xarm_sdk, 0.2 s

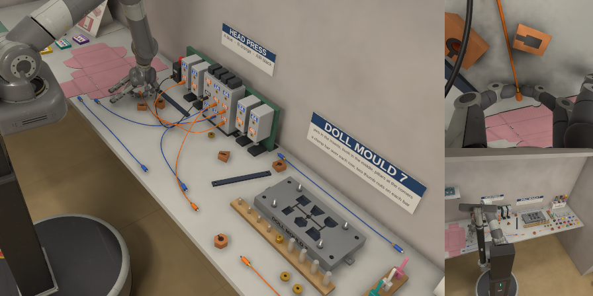R 535 279 5, -2 23 -97, -97 25 8, 6, tips 0 -17 157, 30 125 157, 0 13 160, -30 125 157. Base. Camera -28 -1224 1107, 42 62 -66, 86 -51 6
arm.set_servo_cartesian([534.7, 278.6, 5.0, 175.2, 12.4, -105.5])
arm.set_gripper_position(34)
arm.move_thumb(0.0, -16.8, 157.3)
arm.move_index(30.3, 124.8, 156.9)
arm.move_middle(0.0, 12.5, 160.5)
arm.move_ring(-30.3, 124.6, 157.1)
base.move(0.0, 0.0, 0.0)

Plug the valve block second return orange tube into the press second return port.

arm.set_servo_cartesian([532.4, 278.9, 2.3, 174.8, 12.4, -105.6])
arm.set_gripper_position(0)
arm.move_thumb(0.0, -10.8, 153.3)
arm.move_index(30.3, 122.3, 158.9)
arm.move_middle(0.0, 0.0, 152.5)
arm.move_ring(-30.3, 122.6, 158.7)
